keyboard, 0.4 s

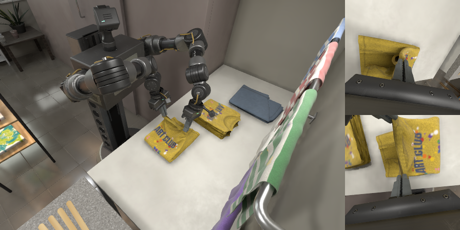R -16 688 676, 25 97 -3, -62 14 -78, 3. L 96 697 583, -25 93 -28, -59 -37 -72, 3. Base. Camera 1649, 3 72 70, 100 -4 0

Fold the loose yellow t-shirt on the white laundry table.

R> d22 f32 w24 k4 e1 j4 x3 L> d21 f30 w21 i1 j1 x3
